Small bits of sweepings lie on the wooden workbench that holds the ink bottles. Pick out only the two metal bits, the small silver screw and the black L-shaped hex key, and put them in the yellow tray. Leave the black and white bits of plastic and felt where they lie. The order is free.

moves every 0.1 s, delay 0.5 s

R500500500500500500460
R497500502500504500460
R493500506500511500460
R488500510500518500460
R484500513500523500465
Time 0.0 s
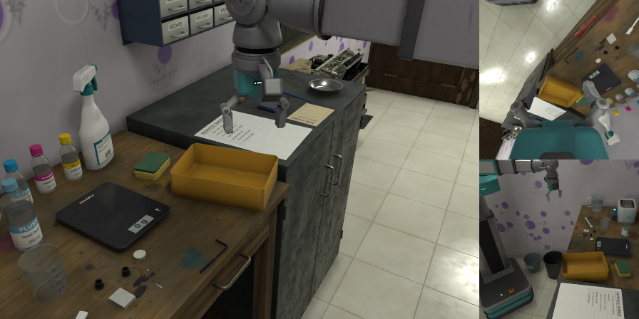C531 R505573395500600500403500478070e527524381

R482500514500526500500
R482500514500527500500
R483500515500528500500
R483500515500527501500
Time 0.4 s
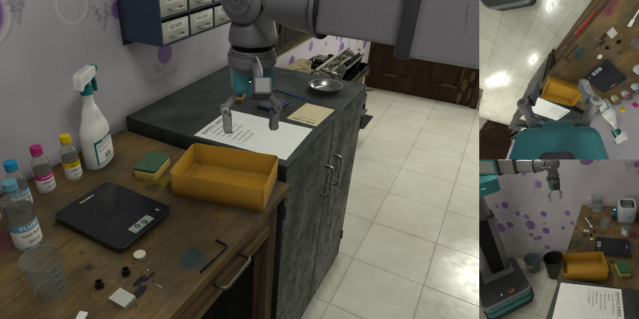C531 R502573397500600500400500493051e524524384

R484500513500524501500
R487500510500520500500
R492500506500513500500
hold
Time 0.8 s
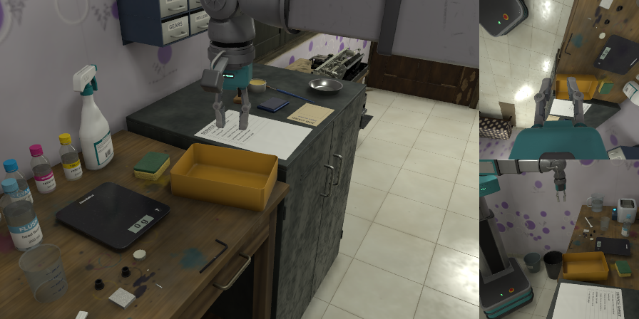C531 R495573403501600500405501533024e516524390

hold
hold
R500500500
hold
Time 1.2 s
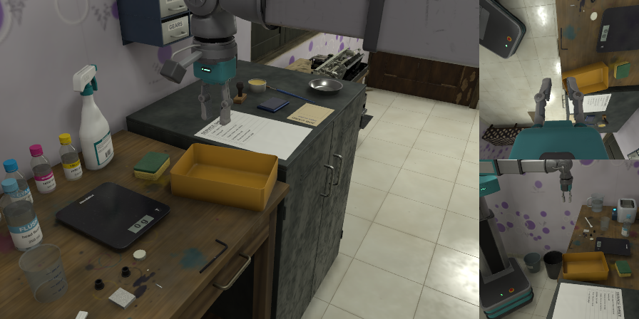C531 R489573408500600500419500559024e511524394

R500502500
R500506500e499506500
R500511500e499511500
R500515500e499515500
R500519500e499519500
R500523500e499521500
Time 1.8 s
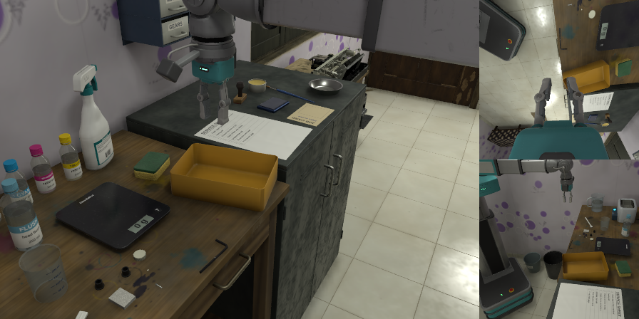C531 R489573408500600500419500559024e511524394

R500526500e500522500
R500528500e500522500
R500528500e500522500
R500528500e500522500
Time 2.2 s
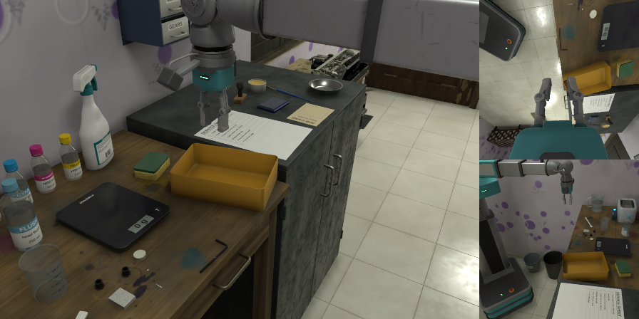C531 R489578408500600500419500559024e511531394

R500528500e500522500
R500529500e500522500
R500529500e500522500
R500528500e500522500
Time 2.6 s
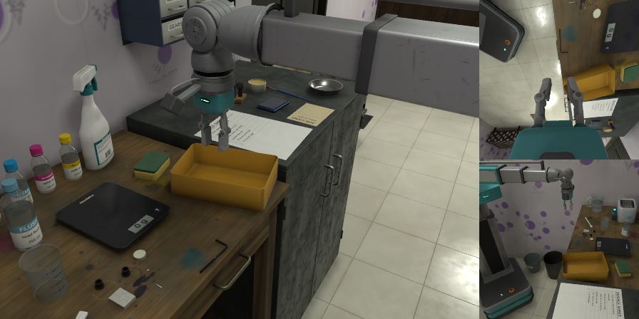C531 R489588408500600500419500559024e511541394

R500528500e500522500
R500529500e500522500
R500529500e500522500
R500529500e500522500
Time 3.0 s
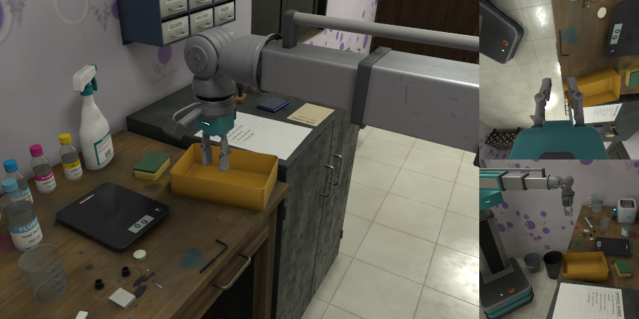C531 R489598408500600500419500559024e511551394

R500529500e500522499
R500528500e500522499
R500528500e500522499
R501529500e500522499
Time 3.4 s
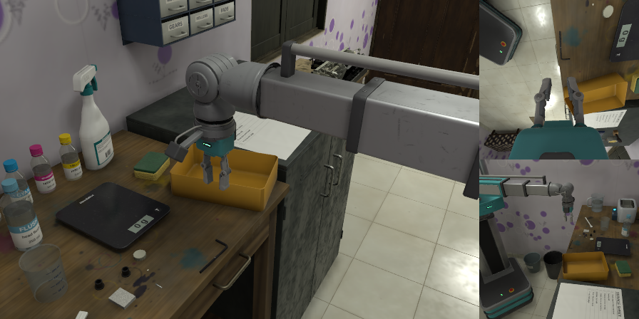C531 R489608408500600500419500559024e511561394

R501528500e500522499
R500528500e500522500
R500529500e499522500
R500528500e499522500
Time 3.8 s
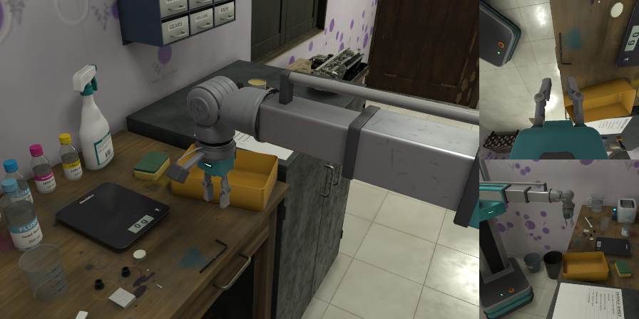C531 R489618408500600500419500559024e511571394

R500528500e499522500
R500528500e499522500
R500527500e499522499
R500524500e500522499
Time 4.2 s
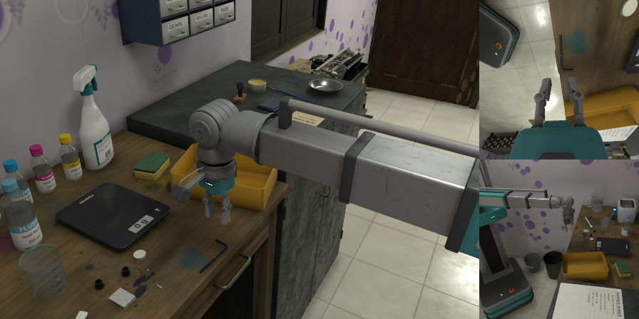C531 R489628408500600500419500559024e511581394

R500519500e500519500
R500512500e500513500
R500506500e500506499
hold
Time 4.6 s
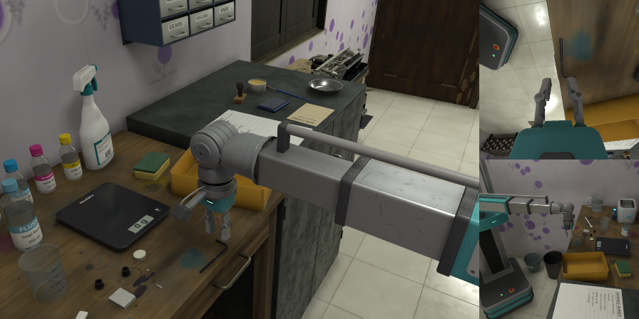C531 R489638408500600500419500559024e511591394

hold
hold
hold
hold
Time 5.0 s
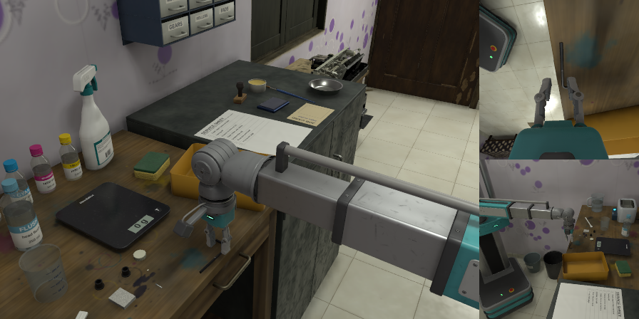C531 R489645408500600500419500559024e511597395

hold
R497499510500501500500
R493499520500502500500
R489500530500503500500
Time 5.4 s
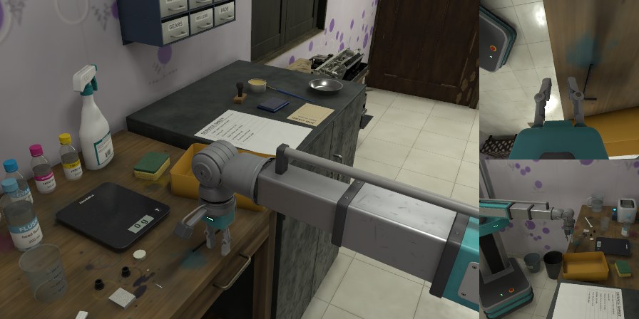C531 R489646408500600500419500559024e511597394

R488500534500504500500
R489500532500503500500
R492500525500502500500
R496500513
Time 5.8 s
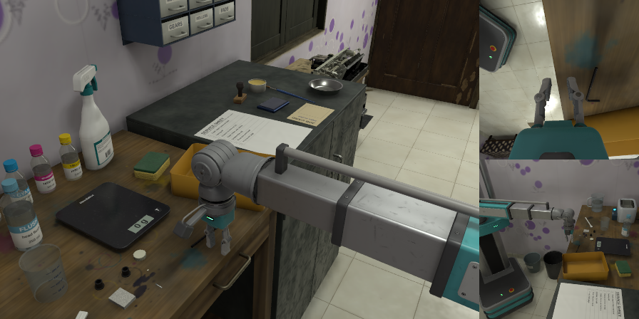C531 R488645411500600500420500560024e509597398

R498500504501501500500
hold
hold
R501501499
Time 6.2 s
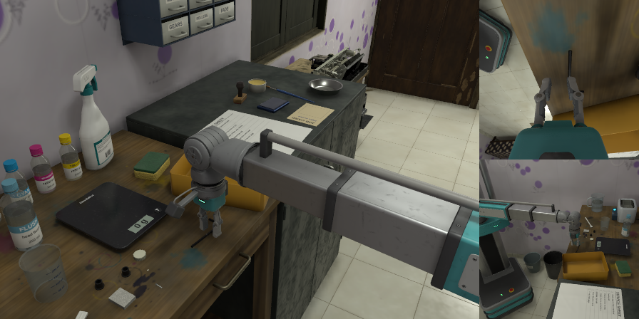C531 R483646424500600500423500563024e504597411

R500505499e500506500
R500512500e500513500
R500518500e499518501
R500517500e500517501
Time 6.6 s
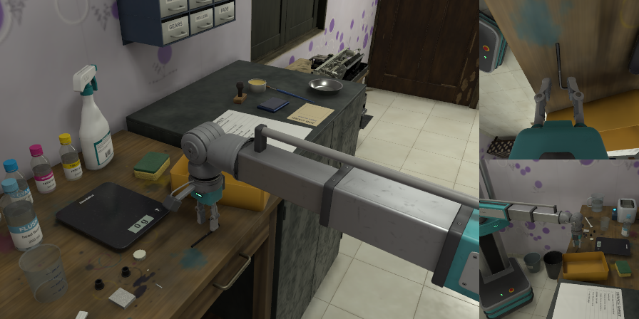C531 R482645427500600500424500564024e503597412

R500510500e499510501
R500502500
hold
hold
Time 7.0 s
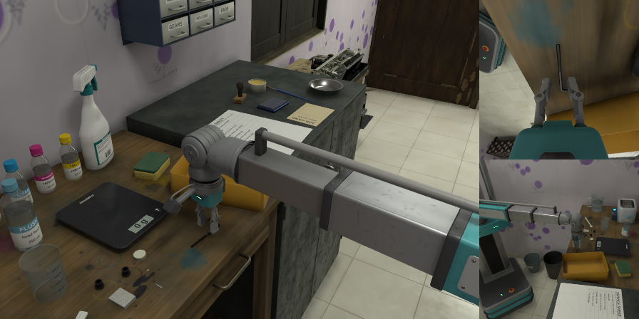C531 R483649427500600500424500564024e504601411

hold
R500500500500500500490
R500500500500500500490
R500500500500500500490
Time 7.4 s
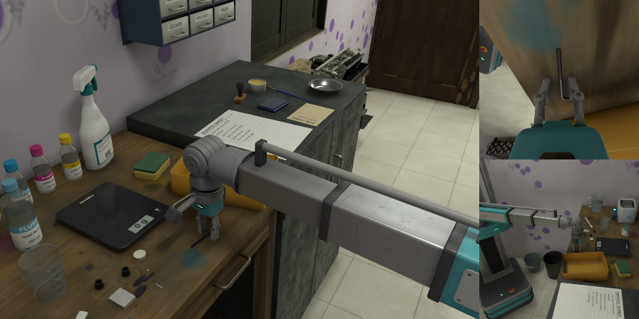C531 R483652426500600500424500564024e503604412

R499501501500500500478
R499501501
hold
hold
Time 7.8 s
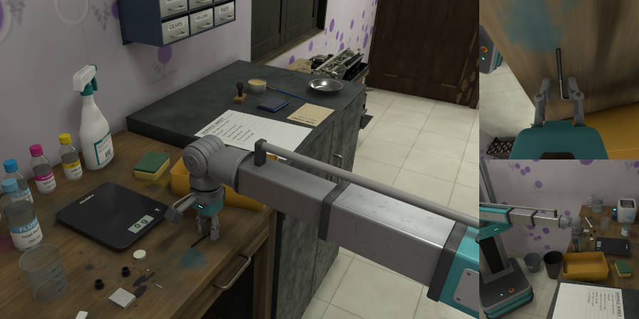C531 R483652426500600500424500564021e503604412

hold
hold
hold
R499499501
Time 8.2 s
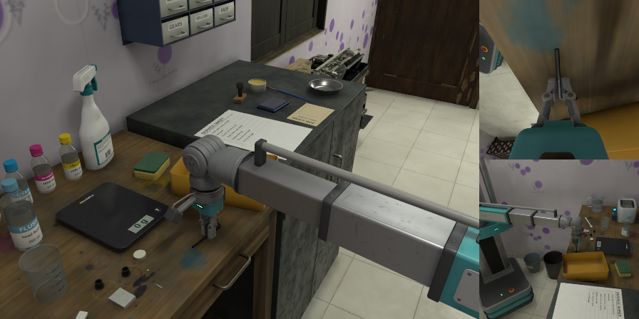C531 R483652426500600500424500564005e503604412

R499495501e500494500
R500487500e500486500
R501478499e501481500
R500472500e500477500
R500470500e500477500
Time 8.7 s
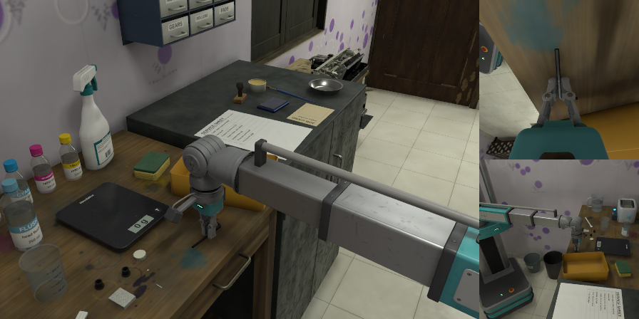C531 R483652426500600500424500564005e503604412

R500470500e500478500
R500472500e500478500
R500473500e500478500
R500477500e500478500
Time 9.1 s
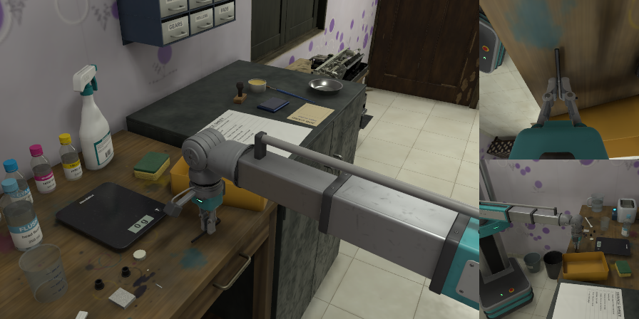C531 R483646426500600500424500564005e503596412

R500485500e500485500
hold
hold
R500500500
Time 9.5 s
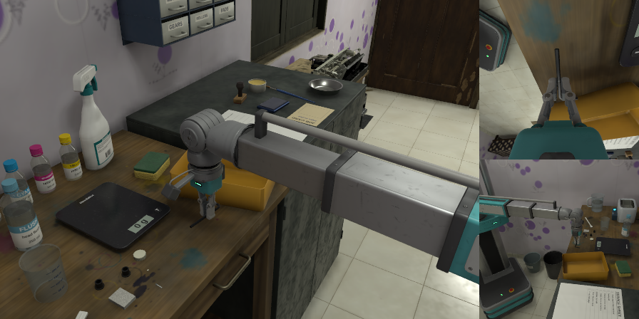C531 R483636427500600500424500564005e503586412

hold
hold
R503500513500497500500
R505500528500493500500
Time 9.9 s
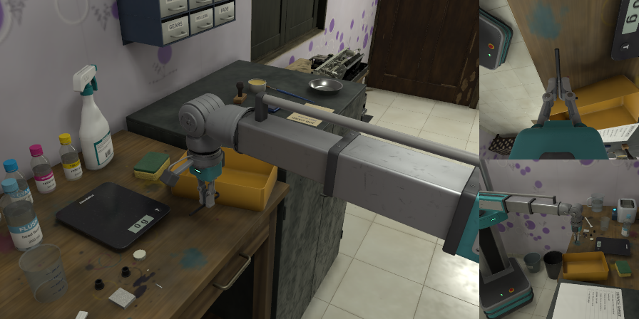C531 R483631427500600500424500564005e503582412

R507500542500490500500
R509500550500488500500
R510500553500488500500
R510500553501488500500
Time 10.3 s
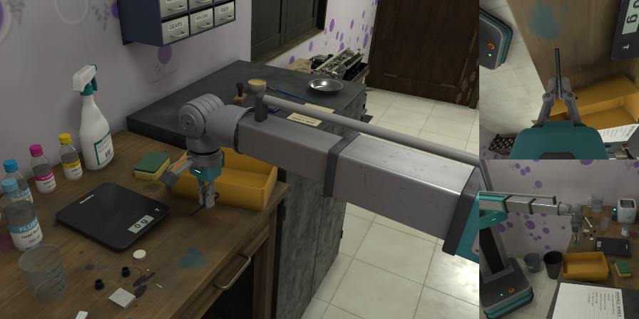C531 R483631428500600500422500563005e504582413

R510500553501488500500
R510500552500488500500
R508500544500489500500
R506500533501492500500
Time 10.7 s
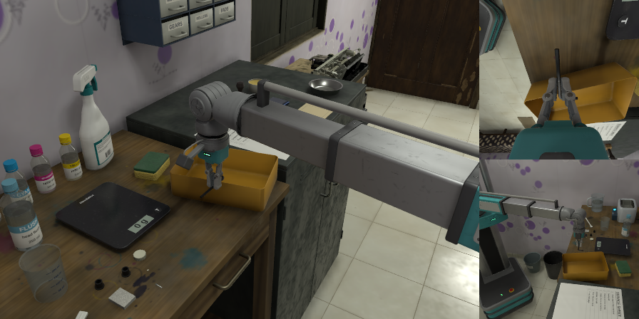C531 R487631449500600499413500549005e506582432

R503500518501496500500
hold
hold
R501499499
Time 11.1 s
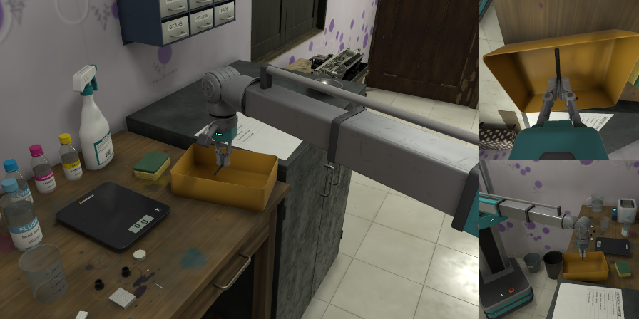C531 R491631471500600499406500533005e509582452

R501500500
R500504500e500504500
R500512500e499512500
R500520500e499519500
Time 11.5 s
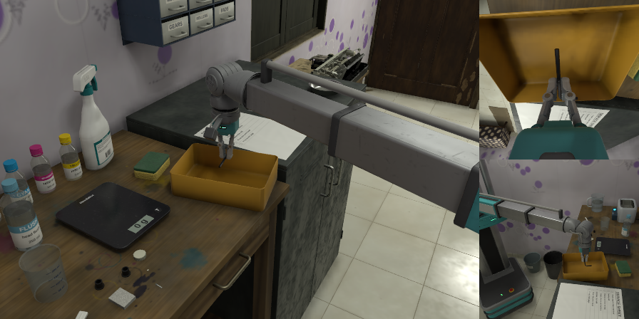C531 R492631475500600500405500530005e509582457

R500526500e500522500
R500529500e500523500
R500528500e500522500
R500528500e500522500
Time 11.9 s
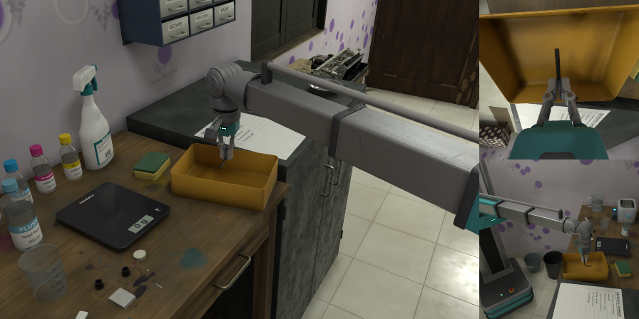C531 R492633475500600500405500530005e509585457

R500525500e500522500
R500518500e500519500
hold
hold
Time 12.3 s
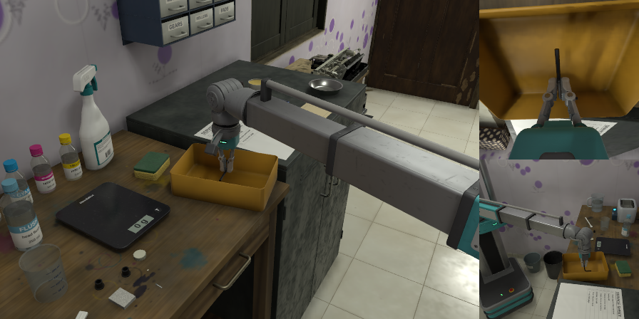C531 R492644475500600500405500530005e509595457

hold
R500500499
hold
R500500500500500500519
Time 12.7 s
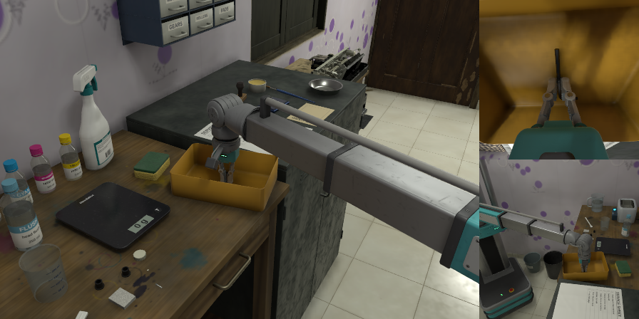C531 R492651475500600500405500530005e509602457

hold
hold
hold
hold
hold
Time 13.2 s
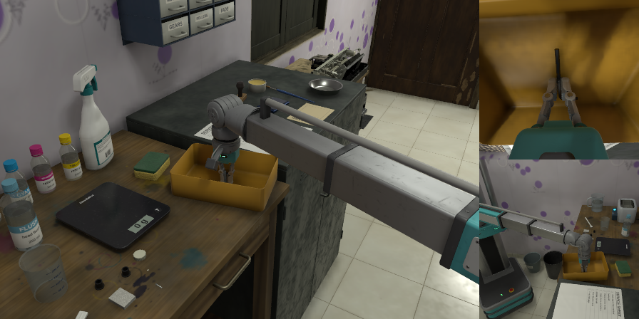C531 R492651475500600500405500530005e509602456

hold
hold
R500499500
R500494500e500494500
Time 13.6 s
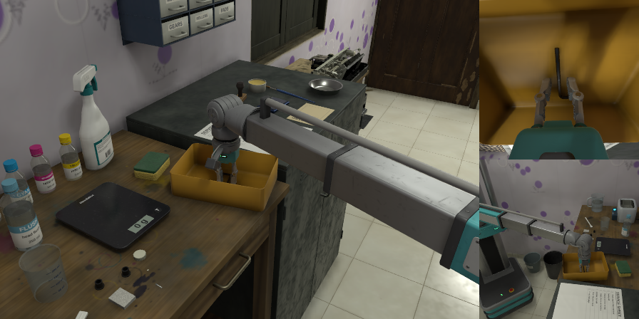C531 R492651475500600500405500530025e509602457

R500485500e500486500
R500477499e500479500
R500473499e500477500
R500471500e500478500
R500472500e500478501
R500472500e500478500
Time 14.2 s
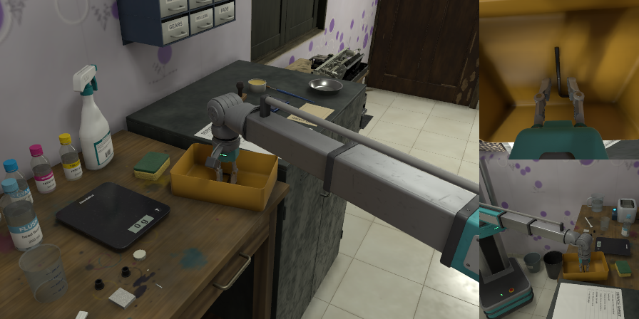C531 R492648475500600500405500530025e509599457

R500476500e500478500
R500483500e500483500
hold
hold
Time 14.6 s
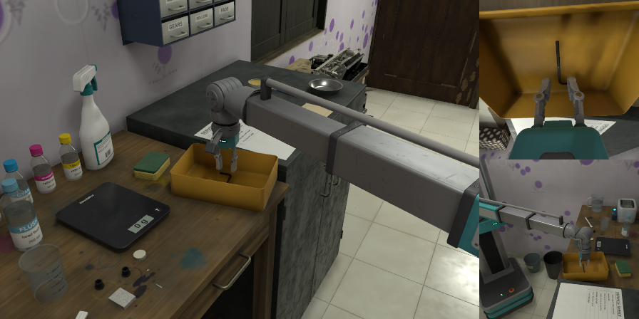C531 R492638475500600500405500530025e509589457

hold
hold
hold
R497500489500495500500
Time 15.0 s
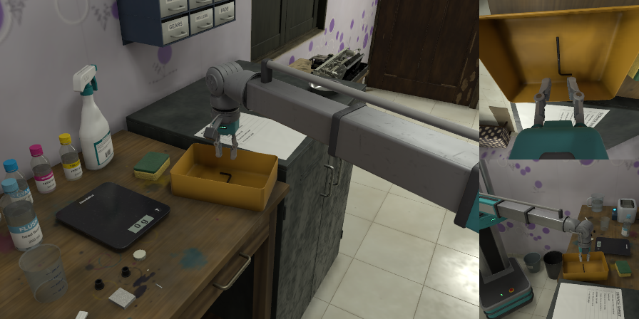C531 R492631475500600500405500530025e509582457

R492500478500490500500
R488499467500485500500
R485500461500482500500
R485500458500481500500
R484500457500481500500
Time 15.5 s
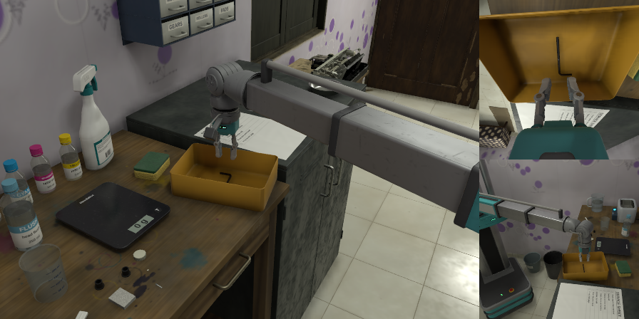C531 R492631475500600500404500529025e509582455

R484500458500481500500
R485500459500481500500
R485500458500481500500
R485500458499481500500
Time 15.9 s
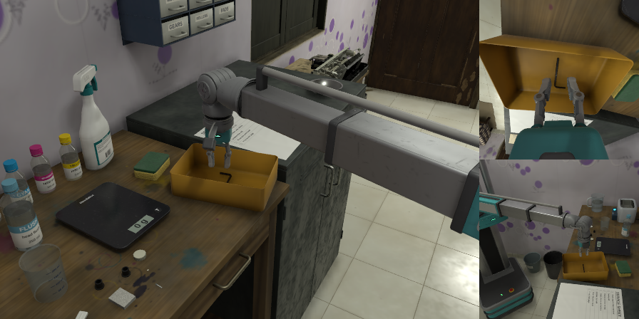C531 R486631460500600500400500506025e504582440

R484500458499482500500
R484500459500482500500
R484500458500481500500
R485500458500481500500
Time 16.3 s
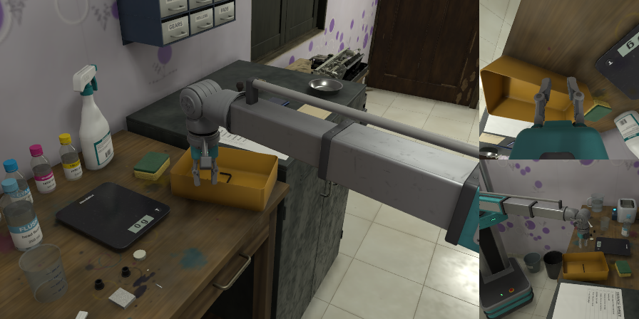C531 R479631442500600501403500477025e499582423

R485500459500481500500
R485500459500481500500
R484500458499481500500
R485500459499482500500
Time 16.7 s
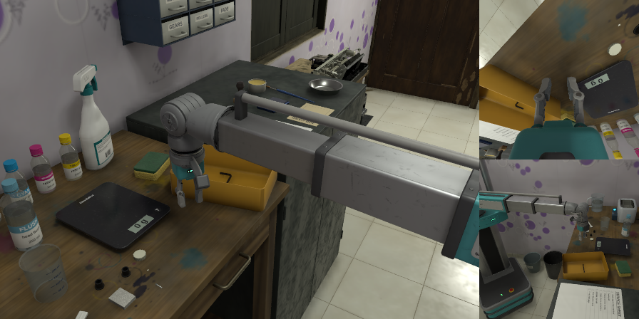C531 R473631426500600500411500454025e494582411

R487500466500485500500
R490500474500488500500
R494500485500493500500
hold
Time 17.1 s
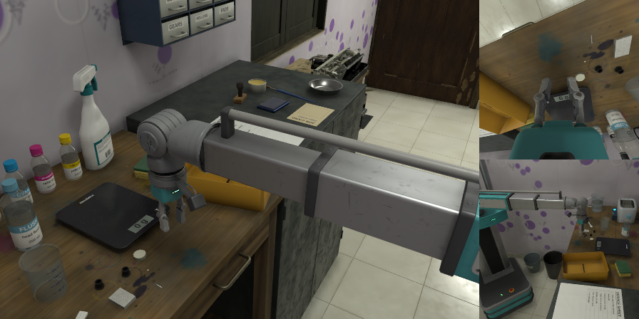C531 R465631405500600501431501428025e487582391

hold
hold
hold
R501504500e501505501
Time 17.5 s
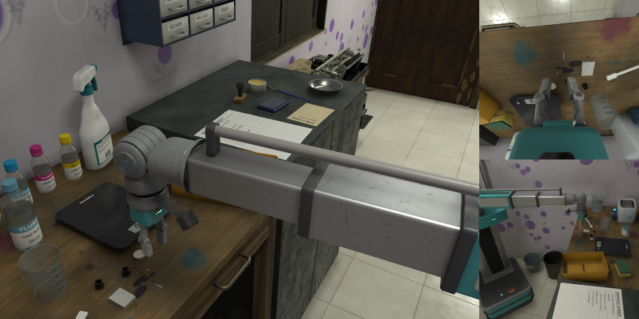C531 R460631391500600501448501415025e483582381

R500512500e501512501
R500520500e500519501
R500526500e500522501
R500529500e501523501
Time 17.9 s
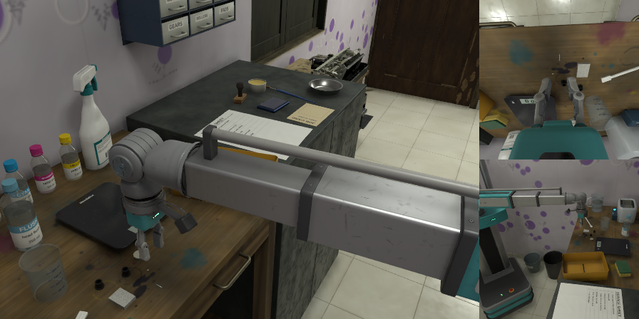C531 R460631391500600501448501415025e483582381

R500528500e500522501
R500528500e500522501
R500528500e501522501
R500524500e500522501
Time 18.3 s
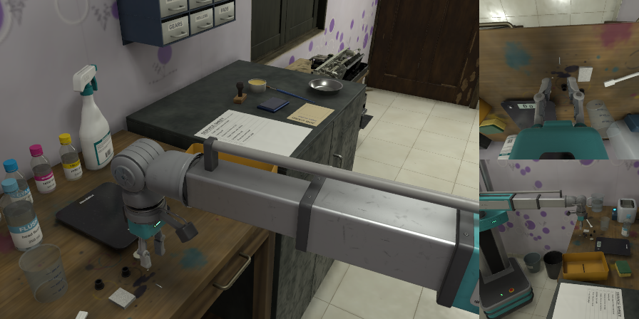C531 R460638391500600500448501415025e483590381

R500516500e501517501
hold
hold
R500501500500500500497
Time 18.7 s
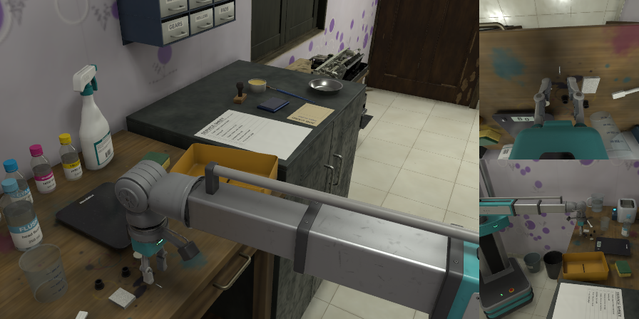C531 R460648391500600500448501415025e483600381

R500501500500500500496
R500501500500500500508
R500501500500500500490
R500501500500500500510
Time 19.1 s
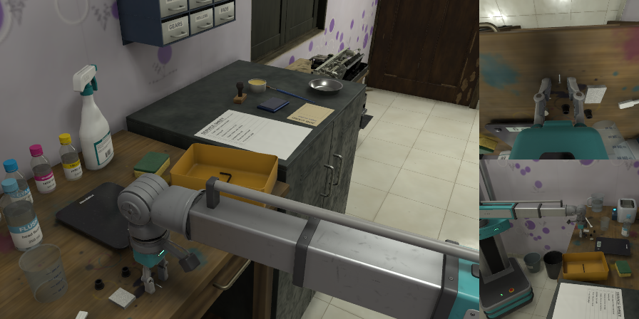C531 R460652391500600500448500415025e483604381

hold
hold
R500500500500500500490
R500499500500500500490
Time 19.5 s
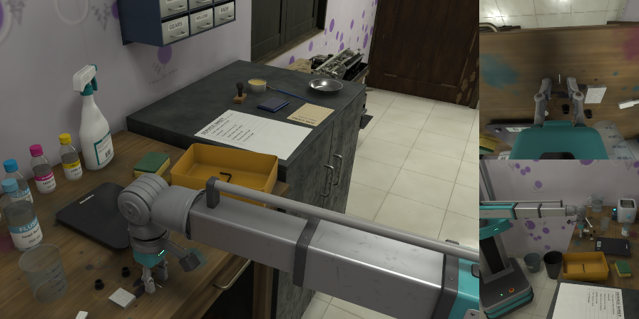C531 R460652391500600500448500415024e483604381

R500499500500500500490
R500500500500500500490
R500501499500500500490
R500501499500500500490
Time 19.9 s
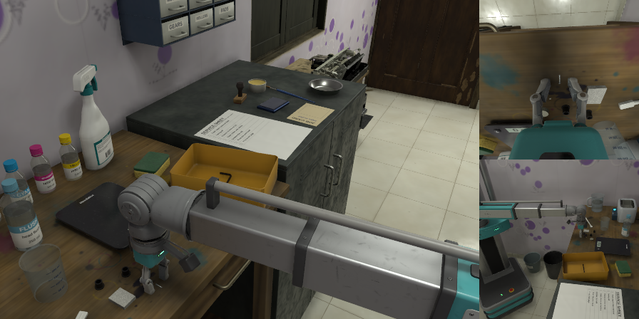C531 R460653391500600500448500415032e483604381

R500501500500500500490
R500501501500500500492
R500501501500500500487
hold
